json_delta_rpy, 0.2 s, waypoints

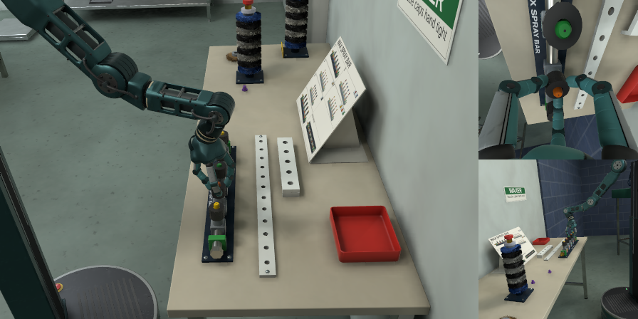R 460 -273 108, 13 -18 -98, 61 -76 22, 33, tips 0 -27 152, 20 12 152, -21 12 153. Base. Camera 143 -1209 895, 31 75 -58, 92 -40 -3

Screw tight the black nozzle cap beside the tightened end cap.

{"arm": {"position": {"x": -2.3, "y": 0.6, "z": -0.2}, "rotation": {"roll": 0.4, "pitch": -0.3, "yaw": -53.8}, "grip": 0.13, "thumb": {"thumb_x": 0.0, "thumb_y": 12.4, "thumb_z": -4.3}, "index": {"index_x": -13.5, "index_y": -7.3, "index_z": -6.3}, "middle": {"middle_x": 16.3, "middle_y": -10.6, "middle_z": -8.0}}, "base": {"forward": 0.5, "left": 0.0, "turn_left": 0.0}}
